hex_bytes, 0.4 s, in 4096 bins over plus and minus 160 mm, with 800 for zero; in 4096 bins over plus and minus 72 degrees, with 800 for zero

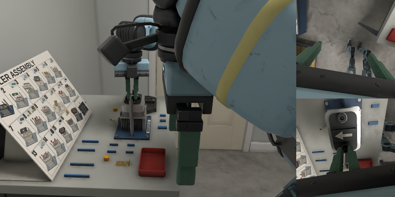R -55 326 794, -1 100 0, 100 1 9, 12. L 43 190 288, 0 100 0, 1 0 100, 110. Base. Camera 471, 0 39 92, 100 0 0

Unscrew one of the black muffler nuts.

8018008007FF7F84AFFFF800800800800800800000800800800
